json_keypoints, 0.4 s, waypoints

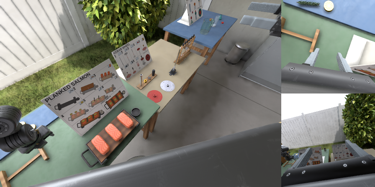R 447 -441 583, 76 64 -7, 64 -76 3, 110. L 366 428 116, 23 23 -94, 67 -74 -2, 58. Base. Camera 120 -15 728, 56 -13 -82, -22 -98 0
{"right": {"points": [355.5, -517.6, 591.6, 405.4, -391.0, 581.3, 489.1, -490.4, 585.1]}, "left": {"points": [338.0, 399.7, 229.4, 392.1, 398.8, 115.5, 340.1, 456.5, 116.8]}, "base": [0.0, 0.0, 0.000]}

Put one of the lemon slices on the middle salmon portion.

{"right": {"points": [356.1, -518.5, 591.6, 406.1, -392.0, 581.3, 489.7, -491.4, 585.0]}, "left": {"points": [426.0, 522.7, 214.5, 484.0, 525.8, 102.6, 430.0, 581.7, 103.2]}}
